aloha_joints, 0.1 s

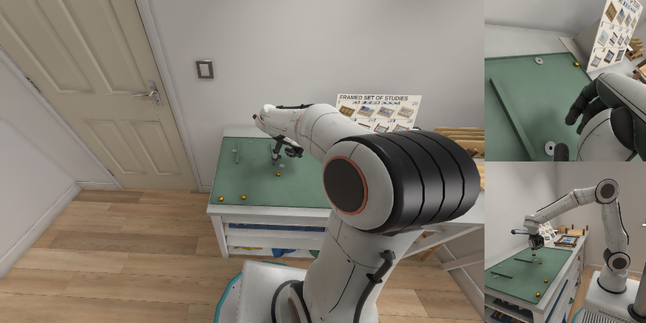R joints -17 10 107 -61 68 74, 618 50 62, 0 0 -100, 59 -81 0, 19, tips 24 38 155, 24 95 157, 9 62 106, -14 58 94, -30 56 84. Torso joints 340. Base. Camera 22 169 609, 70 10 -71, 15 -99 0
[-0.305, 0.174, 1.861, -1.065, 1.194, 1.291, 0.14, 0.024, 0.038, 0.155, 0.024, 0.095, 0.157, 0.009, 0.062, 0.106, -0.014, 0.058, 0.094, -0.030, 0.056, 0.084, 0.340, 0.000, 0.000, 0.000]

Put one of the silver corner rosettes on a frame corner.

[-0.305, 0.175, 1.867, -1.067, 1.188, 1.299, 0.14, 0.024, 0.038, 0.155, 0.024, 0.094, 0.157, 0.009, 0.062, 0.106, -0.014, 0.058, 0.094, -0.030, 0.056, 0.084, 0.340, 0.000, 0.000, 0.000]
